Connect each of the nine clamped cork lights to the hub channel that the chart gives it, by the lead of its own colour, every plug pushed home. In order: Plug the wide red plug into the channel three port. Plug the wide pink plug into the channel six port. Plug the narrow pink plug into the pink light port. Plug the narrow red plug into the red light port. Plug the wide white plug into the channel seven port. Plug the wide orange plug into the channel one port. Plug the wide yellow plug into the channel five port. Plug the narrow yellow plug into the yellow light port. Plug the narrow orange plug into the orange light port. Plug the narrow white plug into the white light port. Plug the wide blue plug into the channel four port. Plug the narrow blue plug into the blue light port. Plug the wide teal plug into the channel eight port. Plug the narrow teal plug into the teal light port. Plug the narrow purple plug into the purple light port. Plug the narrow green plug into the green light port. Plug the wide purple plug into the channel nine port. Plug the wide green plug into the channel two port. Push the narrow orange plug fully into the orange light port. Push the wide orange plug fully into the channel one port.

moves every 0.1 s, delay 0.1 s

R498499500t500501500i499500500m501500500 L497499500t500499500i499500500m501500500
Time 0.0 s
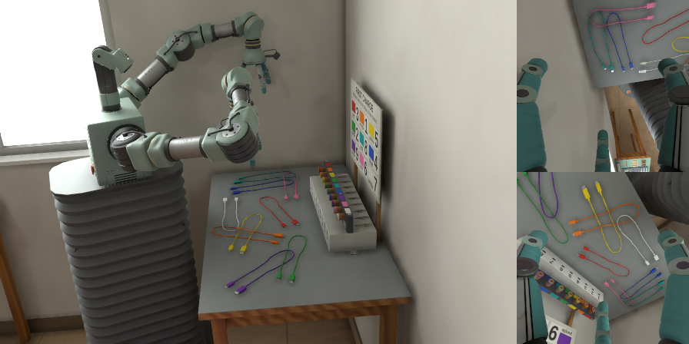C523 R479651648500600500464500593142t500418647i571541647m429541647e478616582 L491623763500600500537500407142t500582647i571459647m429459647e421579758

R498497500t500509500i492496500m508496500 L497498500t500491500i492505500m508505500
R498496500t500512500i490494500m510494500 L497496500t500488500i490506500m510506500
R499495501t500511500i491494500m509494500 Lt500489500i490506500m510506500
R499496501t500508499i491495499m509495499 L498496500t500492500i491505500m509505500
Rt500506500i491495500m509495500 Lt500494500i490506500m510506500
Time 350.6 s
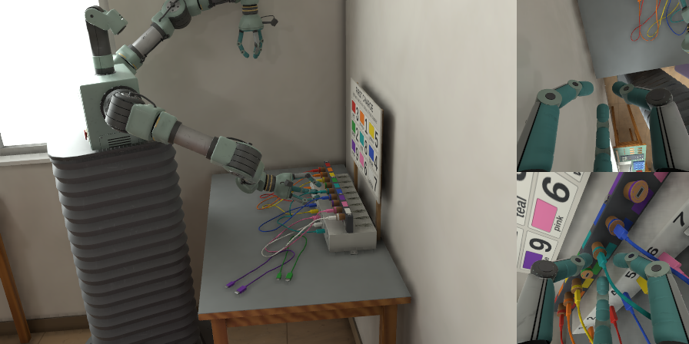C523 R536695666596527503473596499029t500477646i519511646m481511646e479639606 L490592763500600500537500407030t500523647i520489647m480489647e421548758

R470471481500506526500t500502500i497498499m503498499e507467472
R471474474501511535500t500507498i491495496m509495496e508461470
R472480471502515539500t500500501i500499500m501500500e507461475
R472486469504519540500t500505499i494496498m506497498e506463480
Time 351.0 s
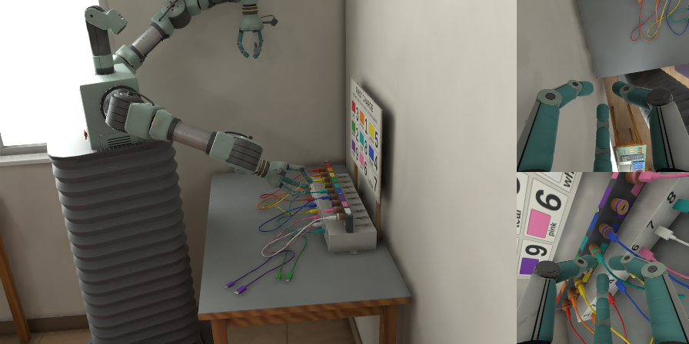C523 R527688659583555495445584504014t500483645i512507643m488507643e481629597 L490592763500600500537500407030t500523647i520489647m480489647e421548758

R472489466506523541500t500497502i505503503m495503503
R470491460510527540500
R467493454512532539500
R464496447515537535500
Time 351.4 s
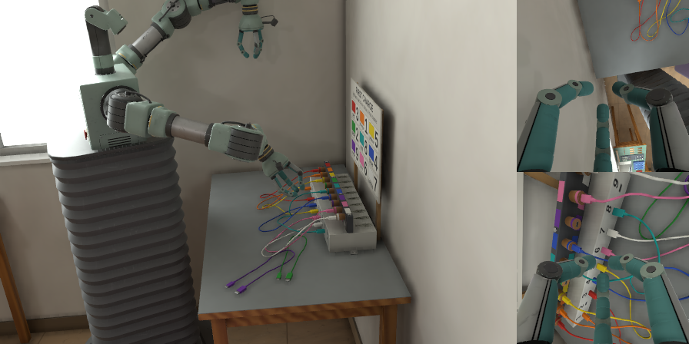C523 R518687647550585484420553529022t500480647i516509646m484509646e481619589 L490592763500600500537500407030t500523647i520489647m480489647e421548758

R461499442516541531500
R458503436517545524500
R456505433515549518500
R455509430512551511500
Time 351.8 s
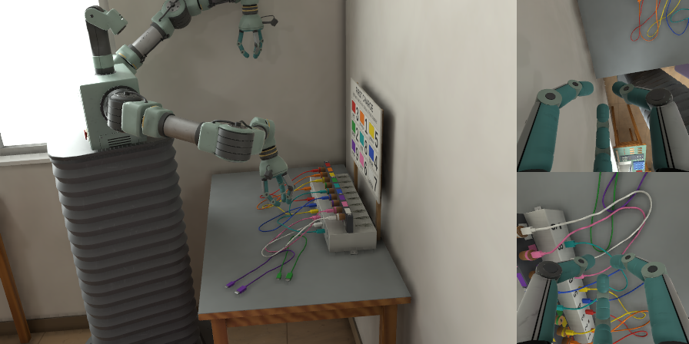C523 R504688628516598486433522571023t500480647i517510646m483510646e473614572 L490592763500600500537500407030t500523647i520489647m480489647e421548758

R454511429509552507500
R454514428505553504500
R454516429503554502500
R455519430502554501500
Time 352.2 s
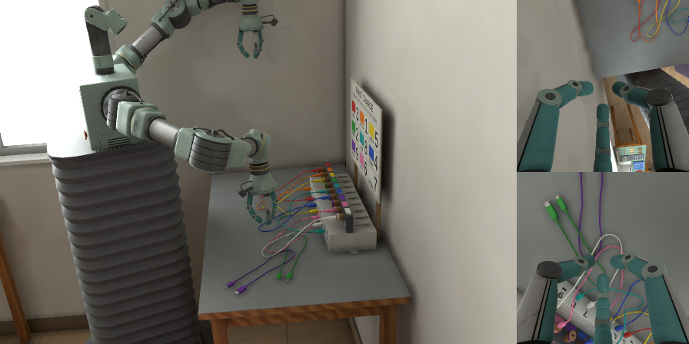C523 R490692606503599488482512598023t500480647i517510646m483510646e458612553 L490592763500600500537500407030t500523647i520489647m480489647e421548758

R456522431503554500500
R458526433505553499500
R460530436507551498500
R466531446509544497500
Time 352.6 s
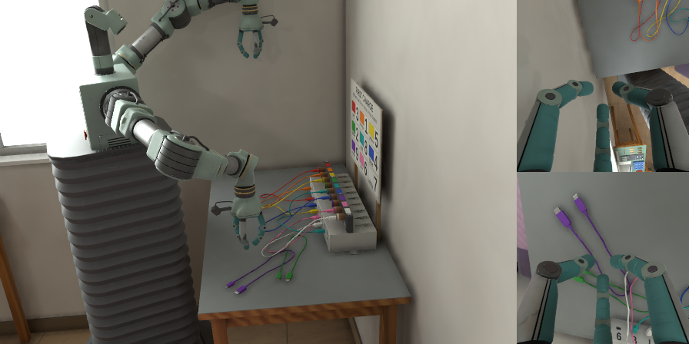C523 R477701585498600493539507592024t500480647i517510646m483510646e440608540 L490592763500600500537500407030t500523647i520489647m480489647e421548758

R474529458509536495500
R482526472508524495500
R488522483505514496500
R493515491503507497500
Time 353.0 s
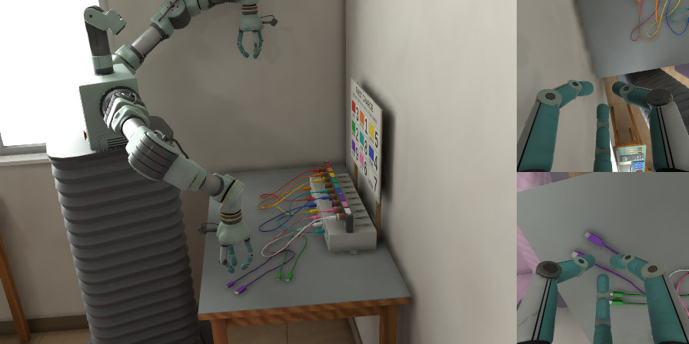C523 R470710574502600502566498575024t500480647i517510646m483510646e431604535 L490592763500600500537500407030t500523647i520489647m480489647e421549758

hold
R498502499
R498500500500500500500
hold
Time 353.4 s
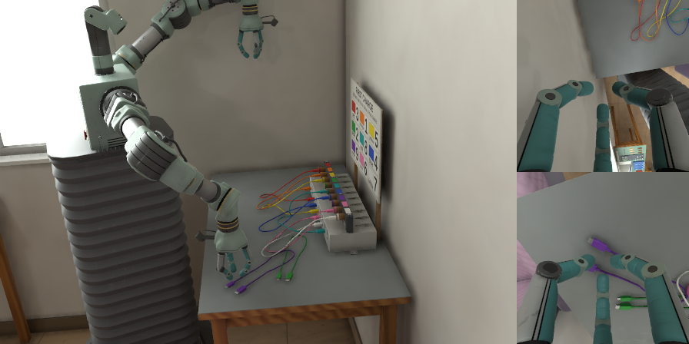C523 R469712573503600503568496573024t500480647i517510646m483510646e431604535 L490592763500600500537500407030t500523647i520489647m480489647e421549758

hold
R493504502
R489510502500501500500
R486514502
R489515501
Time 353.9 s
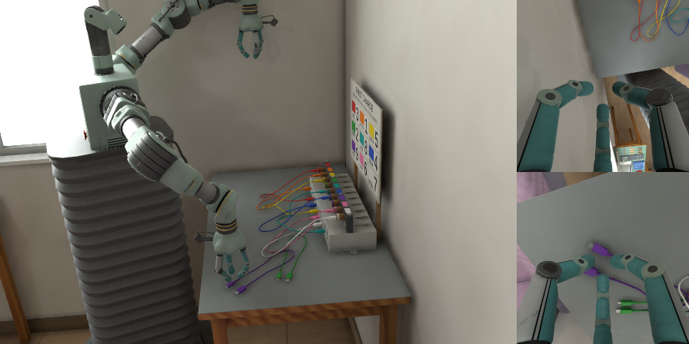C523 R467715573503600503568496573024t500480647i517510646m483510646e431605536 L490592763500600500537500407030t500523647i520489647m480489647e421549758

R492514501
R496514501
R498513501
R499511501t500504500i498499500m502498500
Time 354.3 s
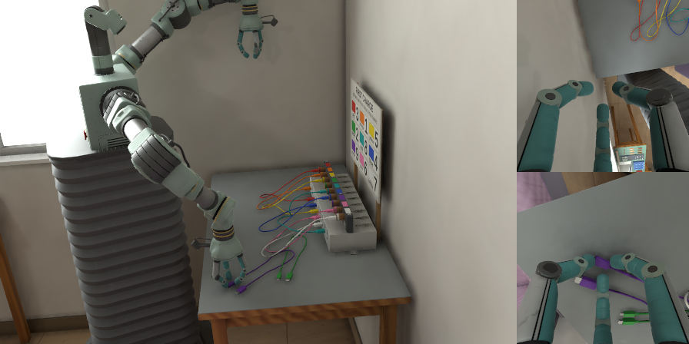C523 R465720573502600503569496573024t500480647i517510646m483510646e434607537 L490592763500600500537500407030t500523647i520489647m480489647e421549758

R499507501t500505498i495497498m505497498
R500505502500500500500t500506498i493496497m507496497
Rm505497497
Rm504498498
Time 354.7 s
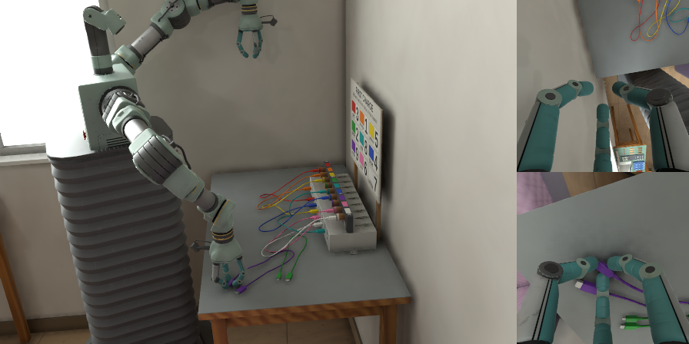C523 R465721572502600502569497572014t500484644i513507645m487507645e434608537 L490592763500600500537500407030t500523647i520489647m480489647e421549758

Rt500503500i496498498m504498498
R501502502t500504500i495497498m505498498
R501498502t500505499i494497497m506497497
R501493502i493496496m507496496
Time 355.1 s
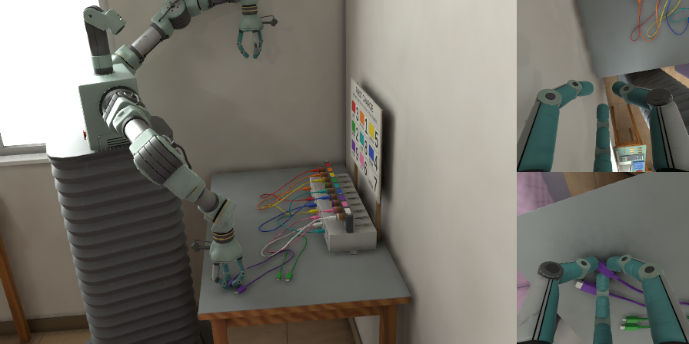C523 R465721572502600502569498572013t500485645i512507645m487507644e434608537 L490592763500600500537500407030t500523647i520489647m480489647e421549758

R501488502t500506498i491495496m509495496
R499483501t500507497i490495495m510495495
R498482501t500508496i489495495m511495495
R497483501t500508496i488495494m512495494
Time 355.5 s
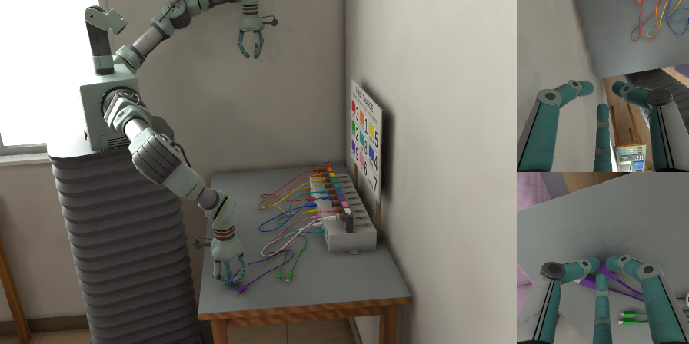C523 R465717573502600502569497573007t500491642i512505644m488505644e432606536 L490592763500600500537500407030t500523647i520489647m480489647e421549758

R498488501i486495493m514496493
R499492501i485495492m515495492
Rt500504498i484495491m516495491
Rt500505498i483495490m517495491
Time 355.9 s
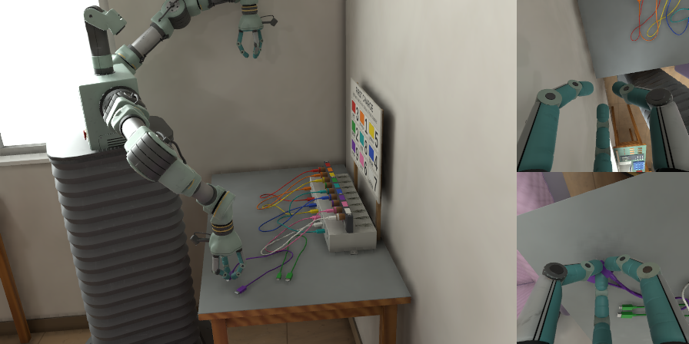C523 R465714573502600503569497572007t500491642i511505644m488504644e431605535 L490592763500600500537500407030t500523647i520489647m480489647e421549758

Rt500506497i481495489m518495490
Rm519495489
hold
R499497500i481495488
